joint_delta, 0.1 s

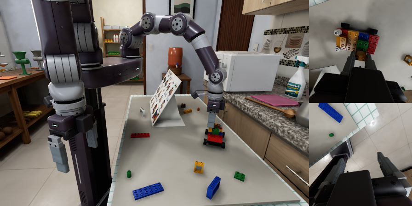R joints 57 33 22 126 -14 -1 -43, 207 -414 985, 0 0 -100, 0 -100 0, 94. L joints -16 65 17 63 0 35 14, 532 54 910, 0 0 -100, -2 -100 0, 31. Torso joints 861. Base. Camera 514 -688 1262, -32 88 -34, 94 34 1

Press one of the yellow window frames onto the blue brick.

L499503500497500499501491 B500500500
